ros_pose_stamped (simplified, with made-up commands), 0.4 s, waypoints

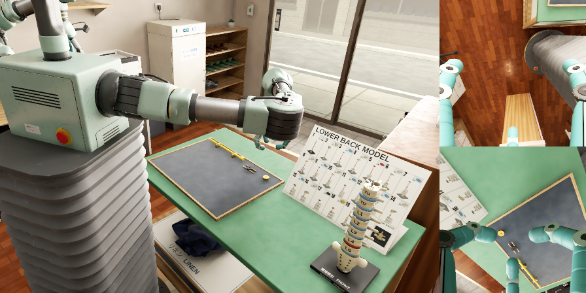R 371 -517 241, 0 0 -100, 4 100 0, 48, tips 0 -32 133, 28 16 133, -27 16 133. L 344 293 454, 0 0 -100, 0 -100 0, 142, tips 0 82 147, 71 -41 147, -71 -41 147. Base. Camera -592 -663 778, 82 28 -49, 34 -94 3
right_pose: {position: {x: 0.3708, y: -0.5169, z: 0.2411}, orientation: {x: -0.020, y: -1.000, z: -0.001, w: 0.002}}
right_gripper: {position: 0.0476}
right_thumb: {thumb_x: 0.0000, thumb_y: -0.0316, thumb_z: 0.1328}
right_index: {index_x: 0.0277, index_y: 0.0160, index_z: 0.1330}
right_middle: {middle_x: -0.0275, middle_y: 0.0159, middle_z: 0.1328}
left_pose: {position: {x: 0.3444, y: 0.2932, z: 0.4542}, orientation: {x: 1.000, y: 0.000, z: -0.001, w: 0.000}}
left_gripper: {position: 0.1421}
left_thumb: {thumb_x: 0.0000, thumb_y: 0.0820, thumb_z: 0.1466}
left_index: {index_x: 0.0711, index_y: -0.0411, index_z: 0.1465}
left_middle: {middle_x: -0.0711, middle_y: -0.0410, middle_z: 0.1465}
base: {forward: 0.0000, left: 0.0000, turn_left: 0.000}

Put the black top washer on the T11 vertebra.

right_pose: {position: {x: 0.4698, y: -0.4592, z: 0.1461}, orientation: {x: 0.304, y: -0.953, z: -0.002, w: -0.001}}
right_gripper: {position: 0.0477}
right_thumb: {thumb_x: 0.0000, thumb_y: -0.0314, thumb_z: 0.1326}
right_index: {index_x: 0.0278, index_y: 0.0161, index_z: 0.1330}
right_middle: {middle_x: -0.0277, middle_y: 0.0153, middle_z: 0.1327}
left_pose: {position: {x: 0.3441, y: 0.2931, z: 0.4542}, orientation: {x: 1.000, y: 0.000, z: -0.001, w: 0.000}}
